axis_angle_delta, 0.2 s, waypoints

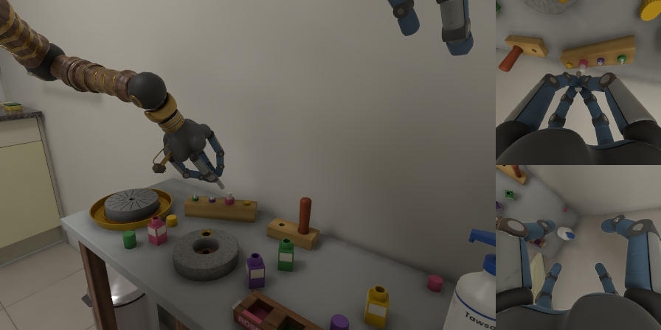R 643 -268 522, 50 -2 -87, 18 -98 13, 120, tips 0 -70 179, 70 0 179, 0 70 179, -70 0 179. L 566 258 160, 55 2 -83, -78 35 -51, 7, tips 0 14 178, 13 0 179, 0 -13 179, -13 0 178. Camera 213 -441 469, 53 78 -34, 83 -56 1

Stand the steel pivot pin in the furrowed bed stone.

right position: 0.0 0.0 -0.1; gripper: 12.0; thumb: 0.0 0.0 0.0; index: 0.0 0.0 0.0; middle: 0.0 0.0 0.0; ring: 0.0 0.0 0.0
left position: -3.5 4.2 -0.1; rotation: 0.74 0.62 0.26 3.7; gripper: 0.0; thumb: 0.0 -2.2 -1.4; index: -3.4 -0.1 -2.4; middle: 0.0 3.3 -2.4; ring: 3.1 0.0 -2.3
